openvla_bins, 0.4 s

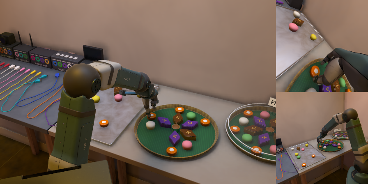R 59 80 1361, 11 85 52, 38 -51 77, 27, tips 15 17 124, 15 77 125, 7 43 74. Base. Camera 849, -3 -84 -54

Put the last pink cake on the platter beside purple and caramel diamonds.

94 95 145 133 122 138 80 128 127 128 128 129 128 128 128 128 128 128 128
